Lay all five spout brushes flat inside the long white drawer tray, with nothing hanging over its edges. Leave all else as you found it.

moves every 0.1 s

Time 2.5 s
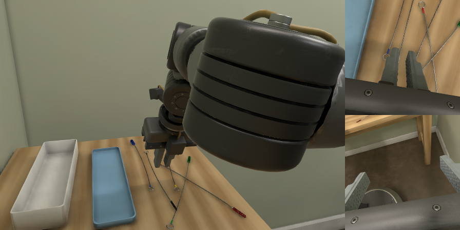C518 R636532460422557474472505596110e745523478 L494575390480590539594506534013e518512301

L497513507483500492500e475507548
L498512505486500493500e481508540
L499510503489500494500e486509533
L499508501490500496500e491500525
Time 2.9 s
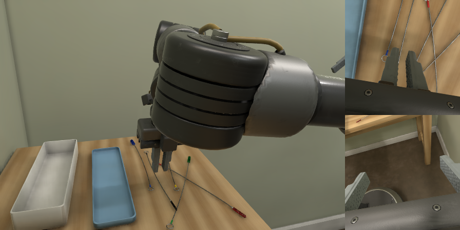C518 R636532461422557474472505596110e745523478 L493579392488596524594503533013e510515316

L499508501491500496500e494492524
L499508501491500496500e496486523
L499508501491500495500e496487524
L500508501490500495500e497485526
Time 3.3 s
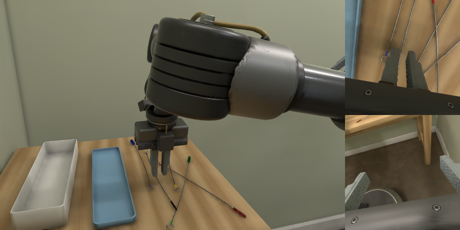C518 R636532460422557474472505596110e745523478 L493583392495599510594501533013e508511325

L500509501490500495500e499479528
L500511501491500496500e502474527
L500512501e502481519
L500512500498500499500e501492510
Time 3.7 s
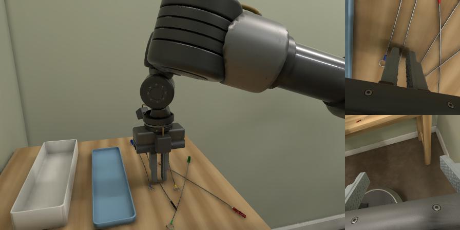C518 R636532461422557474472505596110e745523478 L493587393500600500594500533013e508503335

L500508499e500499503
hold
L500501500500500500500
L500501500500500500497
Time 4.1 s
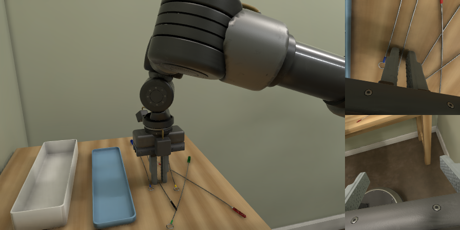C518 R636532460422557474472505596110e745523478 L493588393500600500594500533013e508502336

hold
L500501500500500500496
hold
L500501500500500500497
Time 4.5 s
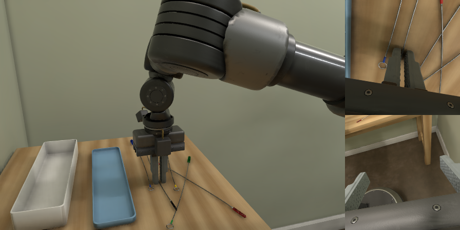C518 R636532460422557474472505596110e745523478 L493588393500600500594500533002e508502336

hold
hold
hold
L500491500e504488501
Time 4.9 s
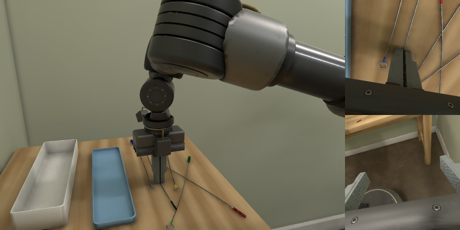C518 R636532460422557474472505596110e745523478 L493588393500600500594500533002e508502336

L499479500500500502500e509474502
L498462500499501506500e518453506
L497453499497501509500e526442509
L487449497496501512500e528445511
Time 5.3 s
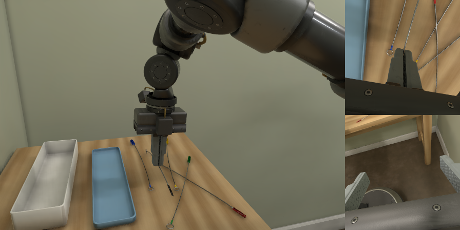C518 R636532460422557474472505596110e745523478 L492574392492600497594509532002e514487338

L473452496496501514500
L457462494496502515500
L447474492495502515500
L441485491495502515500
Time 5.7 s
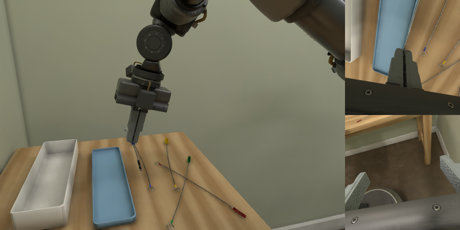C518 R636532460422557474472505596110e745523478 L475560390472596492591529528002e521474343

L439491491496501515500
L438496490496502516500
L439499490495502516500
L440502491495502516500
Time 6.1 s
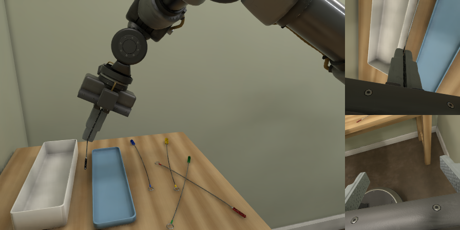C518 R636532460422557474472505596110e745523478 L451558386454588487584548524002e520476349

L443503492496501514500
L450503492497501511500
L457502493498501507500
L466502494500501504500
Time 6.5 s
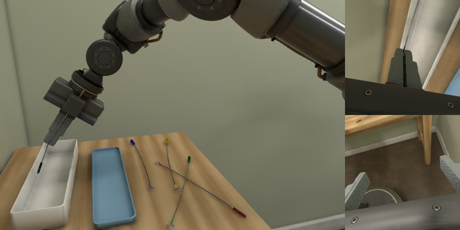C518 R636532460422557474472505596110e745523478 L433559383443581484578559521002e516482355

L474501496
L486501497500500501500
hold
hold
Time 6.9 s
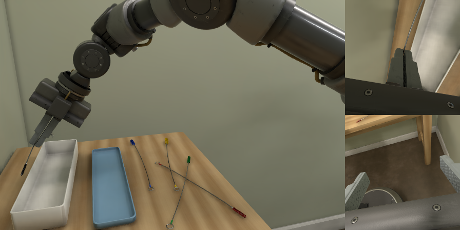C518 R636532460422557474472505596110e745523478 L428559382442580484577560521002e515485357

hold
hold
hold
hold
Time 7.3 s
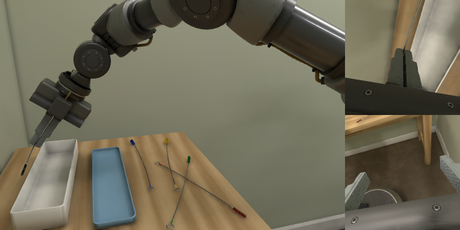C518 R636532460422557474472505596110e745523478 L428559382442580484577560521002e515485357

L500511500
L500522500
L500534500
L499536501
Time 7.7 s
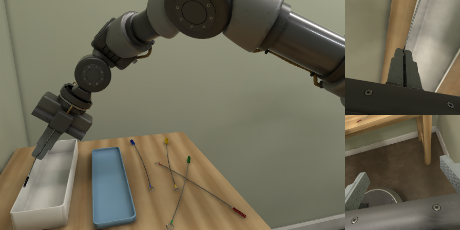C518 R636532460422557474472505596110e745523478 L427568382442580484577560521002e513488357

L500536500
L501532499
L501527498
L501522498501500501500
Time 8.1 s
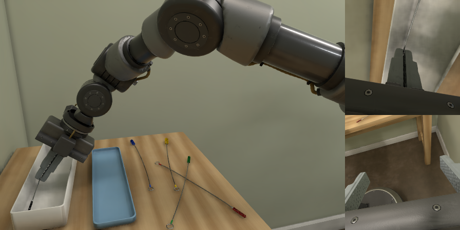C518 R636532460422557474472505596110e745523478 L428581381442580484577560521002e510495358

L500516499
L501511499500500500507
L501506500
hold
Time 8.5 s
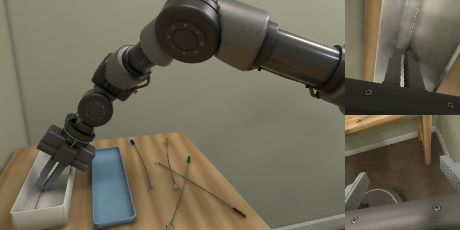C518 R636532460422557474472505596110e745523478 L428585381442580484577560521007e509497358

hold
hold
hold
hold
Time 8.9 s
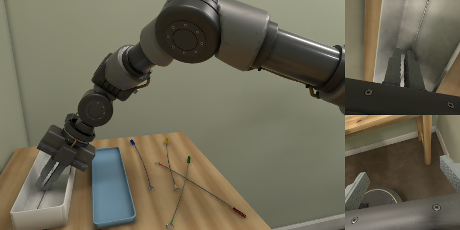C518 R636532460422557474472505596110e745523478 L428585381442580484577560521007e509497358

hold
hold
hold
hold
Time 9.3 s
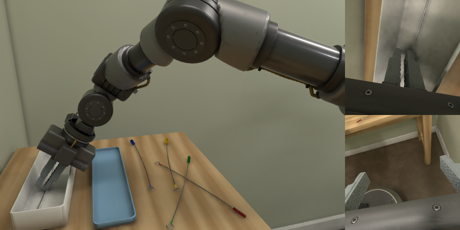C518 R636532460422557474472505596110e745523478 L428585381442580484577560521007e509497358

hold
hold
hold
hold
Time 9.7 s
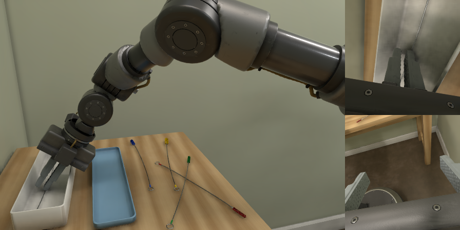C518 R636532460422557474472505596110e745523478 L428585381442580484577560521007e509497358

hold
L500498500
L504487501
L509473502
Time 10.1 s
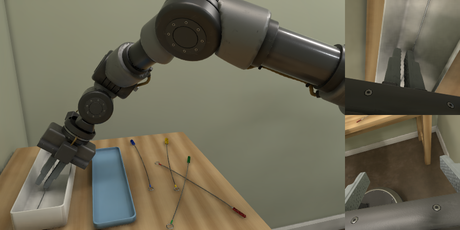C518 R636532460422557474472505596110e745523478 L428582382442580484577560521007e509496358

L516459505502501500500
L522452508505501500500e512470478
L531457514508502499500
L540468521511502499507
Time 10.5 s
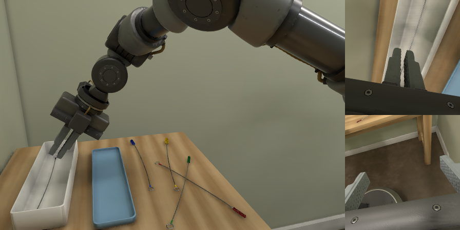C518 R636532460422557474472505596110e745523478 L438565386442581492578558524007e514485350

L546483526512503499500
L549492530512503499500
L551501531512503498500
L551506532513503498500
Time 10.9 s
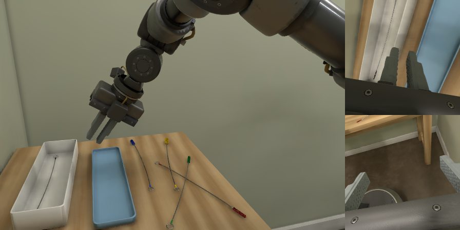C518 R636532460422557474472505596110e745523478 L454562396442581505579554529014e517480341

L551511532514503498500
L550514532513503498500
L547515530512503498500
L543515527511503498500
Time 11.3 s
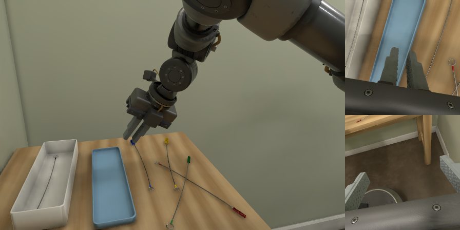C518 R636532460422557474472505596110e745523478 L476568409444580523581546535014e517482339

L536513522510503499500
L528510517508502499500
L517506510
L507503504502501499500
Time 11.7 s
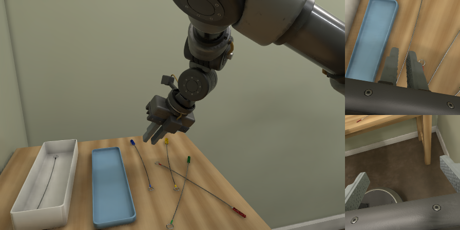C518 R636532460422557474472505596110e745523478 L485571415445578531582543538014e515484342

hold
L500500500
hold
L499501501499500498500
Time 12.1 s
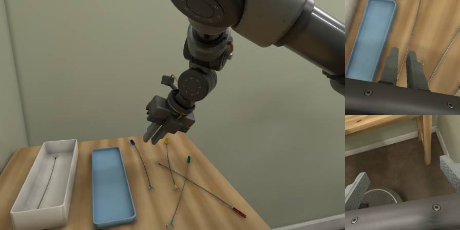C518 R636532460422557474472505596110e745523478 L485571415446578532583542537014e515484341

L497504502496500494500
L495508503493500490500
L493510504491500487500
L493512505490500485500
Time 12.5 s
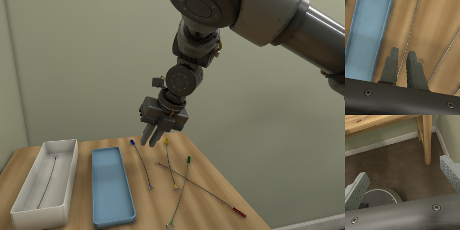C518 R636532460422557474472505596110e745523478 L483574417456586526587535534014e515484345

L493512505490500484500
L494513504490500483500
L495514502490500483500
L496515502490500484500
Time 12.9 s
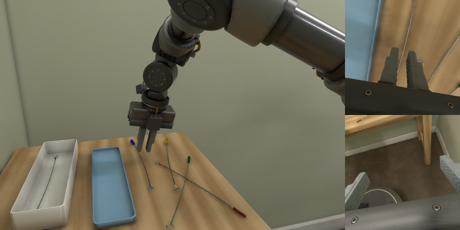C518 R636532460422557474472505596110e745523478 L481579418476596514593518531014e514485355

L497514502491500485500
L498513501492500486500
L499511501493500488500
L500512500495500491500
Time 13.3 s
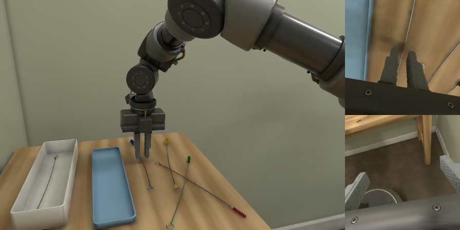C518 R636532460422557474472505596110e745523478 L480585419497600501595502530014e515488368

L500513500
L500511499499500498500
L500506500
L500502500
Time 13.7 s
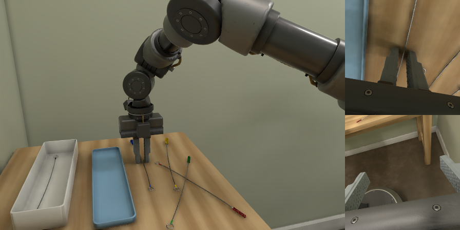C518 R636532460422557474472505596110e745523478 L480588419500600500596500530014e514491371

hold
L500501500500500500497
L500501500500500500496
hold
L500501500500500500497
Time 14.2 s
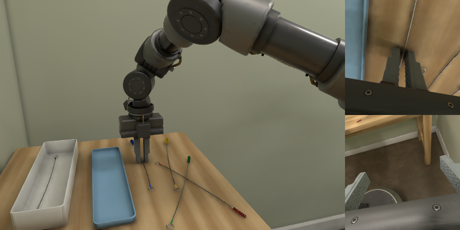C518 R636532460422557474472505596110e745523478 L480588419500600500596500530010e514491371

hold
L500501500500500500497
hold
hold
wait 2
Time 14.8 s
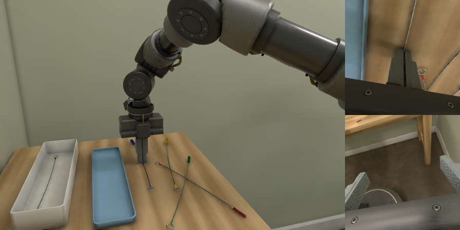C518 R636532460422557474472505596110e745523478 L480588419500600500596500530001e514491371

L500490500500500501500
L499478500500500502500
L497463498499500506500
L493455495497500511500
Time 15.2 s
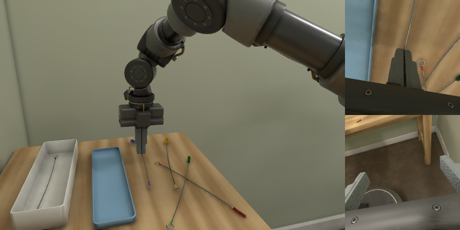C518 R636532460422557474472505596110e745523478 L479579418495600499595505530001e516486370

L480454488496501515500
L466459481495501517500
R500500500 L454472474495501517500
L449483470494501518500
